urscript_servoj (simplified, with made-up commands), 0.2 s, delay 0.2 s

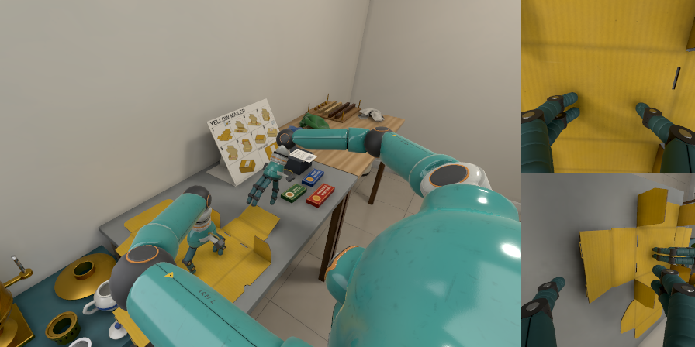R joints 74 67 -60 76 115 -70 -73, 553 -256 82, 0 52 -85, 0 85 52, 123, tips 0 -71 146, 12 70 147, -12 70 147. L joints 98 27 -86 64 90 -75 -32, 555 18 18, 0 0 -100, 0 100 0, 80, tips 0 48 145, 12 -50 146, -12 -48 146. Torso joints 446. Base. Camera 91 332 679, 53 -65 -54, -77 -64 2
right: servoj([1.2947, 1.1775, -1.0516, 1.3302, 2.0078, -1.2289, -1.2721])
right: rq_move(6)
right: set_thumb([0.000, -0.071, 0.146])
right: set_index([0.012, 0.070, 0.147])
right: set_middle([-0.012, 0.070, 0.147])
left: servoj([1.7047, 0.4701, -1.4950, 1.1240, 1.5652, -1.3011, -0.5567])
left: rq_move(93)
left: set_thumb([0.000, 0.048, 0.145])
left: set_index([0.012, -0.050, 0.146])
left: set_middle([-0.012, -0.048, 0.146])
set_torso([0.446])
set_base([0.000, 0.000, 0.0000])

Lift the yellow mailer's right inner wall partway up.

right: servoj([1.2613, 1.1693, -1.0205, 1.2911, 2.0609, -1.2314, -1.3340])
right: rq_move(40)
right: set_thumb([0.000, -0.063, 0.147])
right: set_index([0.012, 0.065, 0.148])
right: set_middle([-0.012, 0.062, 0.148])
left: servoj([1.6908, 0.4582, -1.5078, 1.1052, 1.5557, -1.2935, -0.5582])
left: rq_move(96)
left: set_thumb([0.000, 0.048, 0.146])
left: set_index([0.012, -0.047, 0.147])
left: set_middle([-0.012, -0.049, 0.146])
set_torso([0.445])
set_base([0.000, 0.000, 0.0002])
